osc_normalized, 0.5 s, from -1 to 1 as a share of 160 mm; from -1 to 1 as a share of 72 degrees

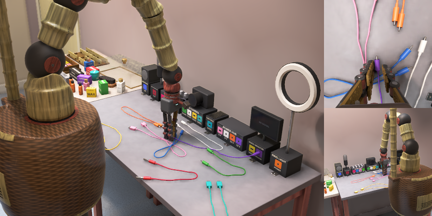R 549 -25 820, -1 0 -100, 98 18 -1, 21. Base. Camera -467 -1245 1697, 56 71 -43, 78 -62 0

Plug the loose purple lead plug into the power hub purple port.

[-0.004, 0.004, -0.016, 0.006, -0.004, 0.000, 1.00, 0.000, 0.000, 0.000]
